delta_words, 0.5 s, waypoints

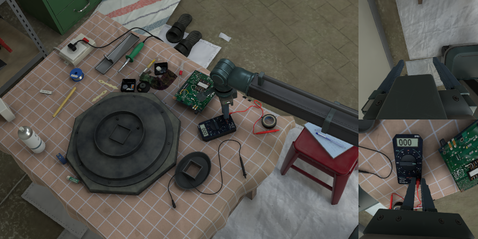R -13 1341 778, -1 100 -4, -24 4 97, 13. L -25 1341 28, 0 100 0, 64 0 77, 80. Camera 1384, -12 86 49, 99 13 0

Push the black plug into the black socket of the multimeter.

R right 1 up 19 L up 19 away 1 tipaway 0
